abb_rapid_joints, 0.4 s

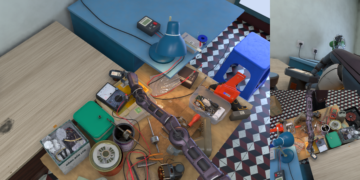R joints 86 24 -108 18 -8 -18 148, 809 -375 106, 84 -2 -54, 41 -62 67, 9, tips 12 24 104, 13 55 105, 5 37 55, -8 35 49, -18 33 45. Torso joints 339. Camera 246 240 1244, 33 -44 -84, -76 -65 4
MoveAbsJ [85.6,23.8,-107.9,17.9,-8.2,-17.9,148.2], vmax, fine, tool0;
g_MoveTo 9.3;
Set_thumb [12.3,24.3,103.8];
Set_index [13.3,55.0,105.1];
Set_middle [5.4,37.3,54.6];
Set_ring [-8.1,34.6,49.5];
Set_little [-17.9,33.3,45.1];
Set_torso [339.0];

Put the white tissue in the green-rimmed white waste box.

MoveAbsJ [86.3,26.1,-108.0,23.0,-7.2,-20.6,146.9], vmax, fine, tool0;
g_MoveTo 0.0;
Set_thumb [13.3,26.4,103.7];
Set_index [13.4,51.0,104.1];
Set_middle [5.4,37.3,56.6];
Set_ring [-8.1,34.6,50.5];
Set_little [-17.8,34.0,45.4];
